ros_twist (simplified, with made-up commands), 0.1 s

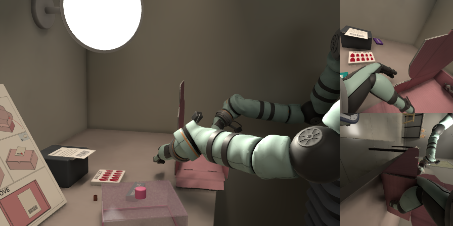R 503 -269 804, 73 0 -69, 0 100 -1, 5, tips 10 31 103, 18 48 104, 3 49 104. L 548 -16 835, -22 -85 -47, -97 13 22, 80, tips 12 7 104, 18 -86 105, 3 -85 105. Base. Camera 424 883 1120, 16 -97 -17, -99 -17 3

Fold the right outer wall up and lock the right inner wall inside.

right_twist: {linear: {x: -0.004, y: 0.001, z: 0.000}, angular: {x: -0.01, y: 0.00, z: 0.03}}
right_gripper: {position: 0.000}
right_thumb: {thumb_x: -0.006, thumb_y: -0.005, thumb_z: 0.010}
right_index: {index_x: 0.000, index_y: 0.000, index_z: 0.000}
right_middle: {middle_x: 0.000, middle_y: 0.000, middle_z: 0.000}
left_twist: {linear: {x: 0.000, y: 0.011, z: 0.008}, angular: {x: -0.04, y: 0.09, z: 0.01}}
left_gripper: {position: 0.080}
left_thumb: {thumb_x: 0.000, thumb_y: 0.000, thumb_z: 0.000}
left_index: {index_x: 0.000, index_y: 0.000, index_z: 0.000}
left_middle: {middle_x: 0.000, middle_y: 0.000, middle_z: 0.000}
cmd_vel: {linear: {x: 0.000, y: 0.000}, angular: {z: 0.00}}
